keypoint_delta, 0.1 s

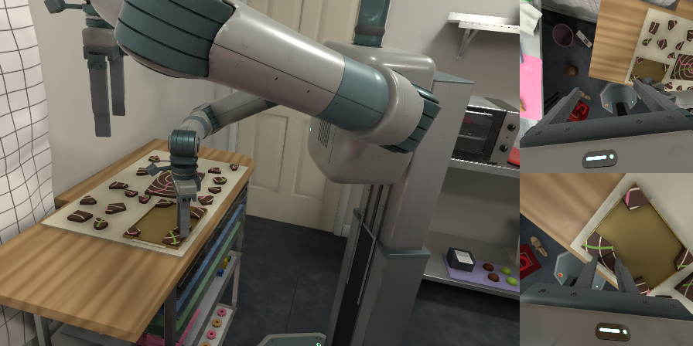R -164 598 930, 0 100 0, -35 0 94, 41. L -265 222 707, 0 100 0, -14 0 99, 128. Base. Camera 634, 4 40 92, 100 -10 0

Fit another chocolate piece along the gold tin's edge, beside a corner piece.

R501500500509500476491500523 L500500500 B500500500
